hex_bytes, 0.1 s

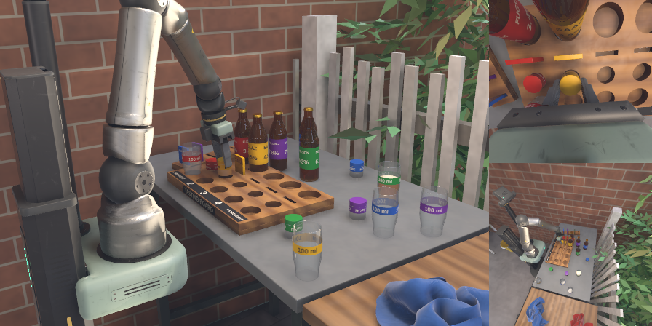R -73 443 1365, 15 98 8, 50 0 -86, 39. Base. Camera 522, -1 32 95, 100 3 0

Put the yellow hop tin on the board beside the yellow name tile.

800800800800800800AFB800800800
